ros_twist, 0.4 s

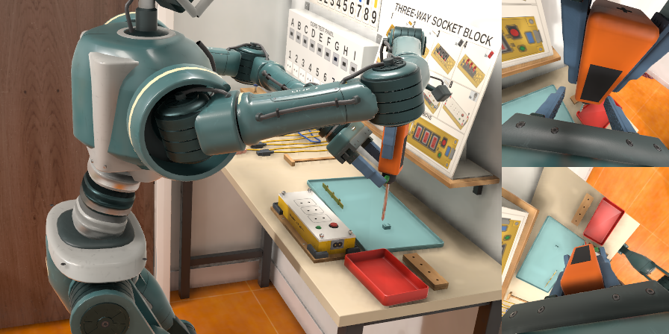R 495 -105 249, 0 0 -100, -70 -71 0, 42. L 492 -99 194, 59 -58 -56, -70 -71 -1, 72. Base. Camera -215 -1203 732, 33 86 -39, 94 -33 6

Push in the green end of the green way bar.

right_twist: {linear: {x: 0.000, y: 0.000, z: 0.000}, angular: {x: 0.00, y: 0.00, z: 0.00}}
right_gripper: {position: 0.029}
left_twist: {linear: {x: 0.032, y: 0.014, z: 0.000}, angular: {x: -0.02, y: 0.00, z: -0.01}}
left_gripper: {position: 0.072}
cmd_vel: {linear: {x: 0.000, y: 0.000}, angular: {z: 0.000}}
